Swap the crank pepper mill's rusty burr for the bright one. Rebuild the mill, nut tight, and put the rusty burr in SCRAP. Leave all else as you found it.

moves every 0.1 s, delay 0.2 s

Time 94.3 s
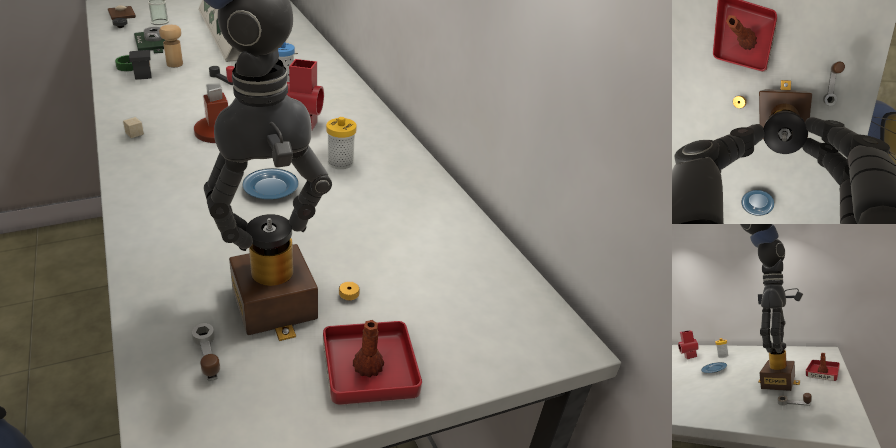C537 R483622411501600500404501470050t500463676i515537678m485536678e418505327

R499501501
R498503501
R498504500
R498504500
R498504500
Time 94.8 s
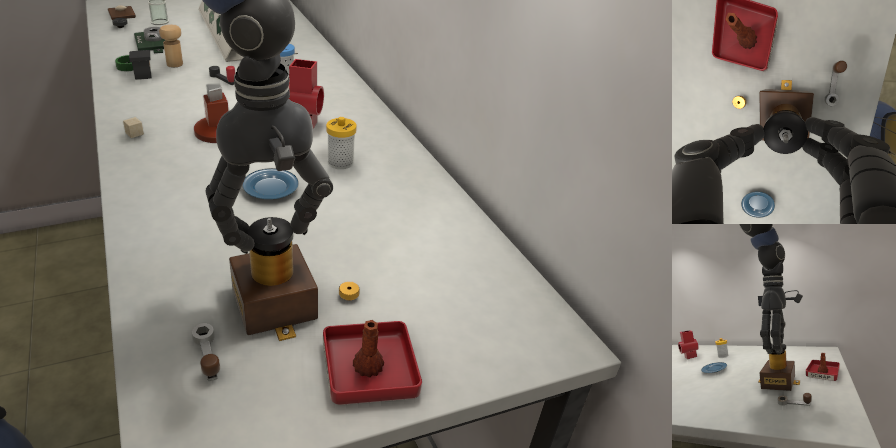C537 R484623412500600500404500470050t500463676i515537678m485536678e419505327

R498503501
hold
hold
R499498500
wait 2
Rt500510498i500492498m500492498
Rt500504499i500497499m500497499
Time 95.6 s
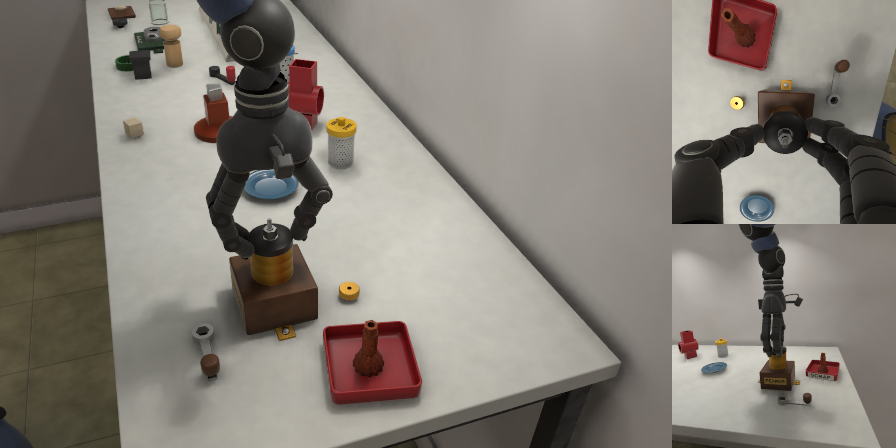C537 R484626412500600500404500470051t500463676i515537678m485536678e419506327

Rt500499500i500501500m500501500
Rt500498500i500502500m500502500
Rt500497500i500503500m500503500
Rt500496500i500504500m500504500
Rt500494500i500506500m500507500
Ri500504500m500505500
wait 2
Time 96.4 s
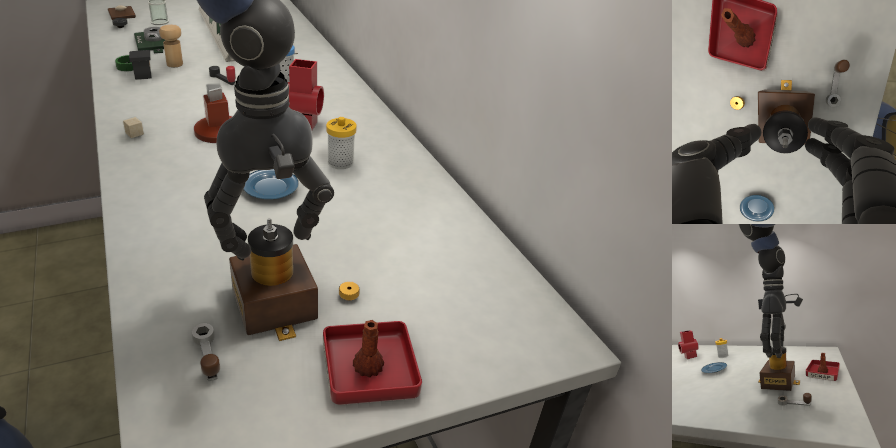C537 R484626412500600500404500470062t500457676i515542678m485541678e419506327

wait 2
R498486499t500507500i500493500m500493500
R496476495t500512500i500488500m500488500
R487477479t500512500i500488500m500488500e487500478
R479488461t500511500i500488500m500488500e482510460
R475501452t500507499i500495499m500495499e481519451
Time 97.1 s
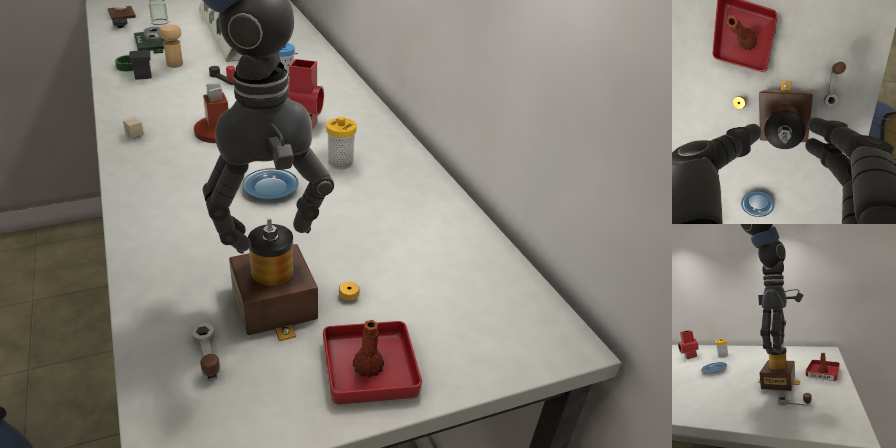C537 R483621411501600500404501470055t500461676i515538678m485538678e417504326

R476511453t500502500i500498500m500498500e482521455
R478522458t500505499i500496499m500495499e481513466
R480530464499500501500t500515495i500488497m500488497e481504477
R484533473t500502500i500499500m500498500e488501487
R489532483t500507498i500494499m500494499e498508490
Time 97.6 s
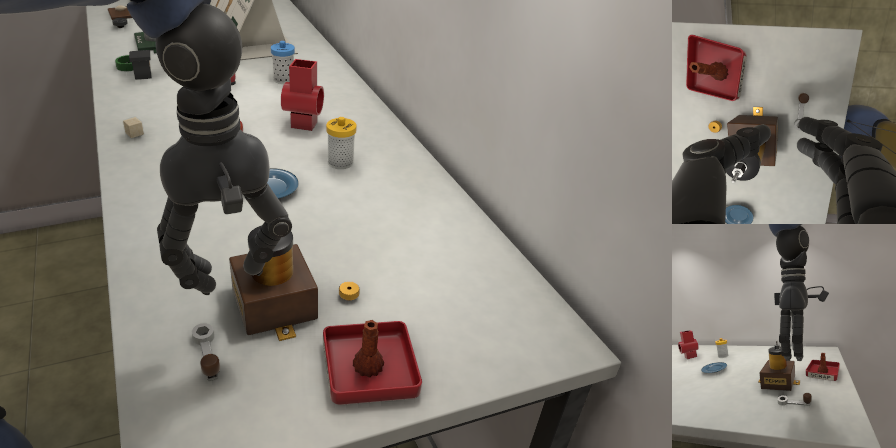C537 R472623388501600501405501470034t500472676i515528677m485528678e406512303

R494528491t500492503i500505502m500505502
R497521496
R498513499
R498507500
R498502500
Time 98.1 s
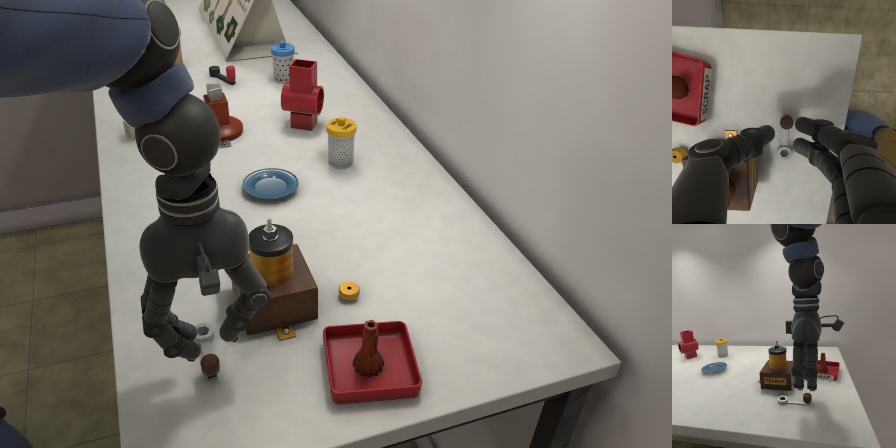C537 R467640380500600500405500470027t500475676i515525677m485524678e403515298

R498500500
hold
hold
hold
R499503500
